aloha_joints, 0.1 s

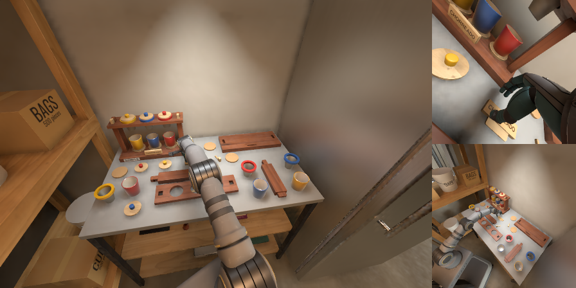R joints 9 65 -3 48 -9 30 18, 704 -126 46, 0 0 -100, 93 -37 0, 40, tips 13 13 104, 20 66 105, 5 66 105. Torso joints 587. Base. Camera 13 112 711, 66 -42 -62, -54 -84 0
[0.155, 1.140, -0.060, 0.843, -0.148, 0.528, 0.318, 0.50, 0.013, 0.013, 0.104, 0.020, 0.066, 0.105, 0.005, 0.066, 0.105, 0.587, 0.000, 0.000, 0.000]

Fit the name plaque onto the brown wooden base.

[0.147, 1.156, -0.070, 0.878, -0.151, 0.479, 0.333, 0.49, 0.013, 0.013, 0.104, 0.020, 0.066, 0.105, 0.005, 0.065, 0.106, 0.586, 0.000, 0.000, 0.000]
